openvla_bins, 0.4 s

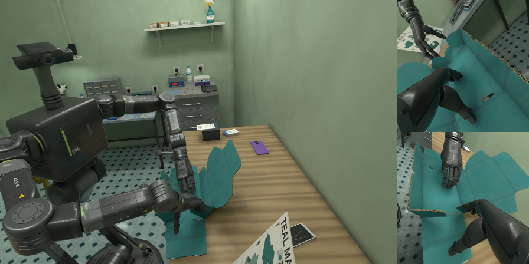R -41 309 814, 9 89 44, 55 -41 73, 96, tips 16 -12 123, 22 103 125, 4 107 125, -13 107 122, -28 102 104. L -55 258 1045, 26 87 41, -4 -41 91, 96, tips 14 12 122, 20 -105 124, 3 -106 125, -12 -107 122, -28 -104 103. Base. Camera 1548, -8 -90 -44

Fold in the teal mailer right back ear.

133 119 166 129 151 139 255 128 128 128 127 125 129 128 128 128 128 128 128 128 128 128 128 128 128 128 128 128 255 128 128 128 128 128 128 128 128 128 128 128 128 128 128 128 128 128 128
